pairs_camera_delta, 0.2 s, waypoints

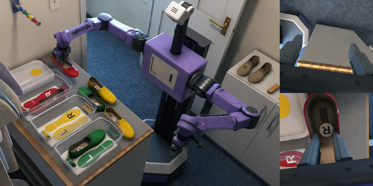R -489 -203 1887, -28 53 80, 70 -47 55, 28. L 184 277 1464, -11 69 72, -71 46 -54, 94. Base. Camera 2204, 11 -69 -72

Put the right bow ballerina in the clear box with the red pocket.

R: position x=+2 y=-26 z=-35 rotation rx=+0.7 ry=-4.7 rz=-4.9 grip=+12 | L: rotation rx=+0.0 ry=-0.3 rz=-0.5 | base forward=+0 left=+0 turn_left=+0.0
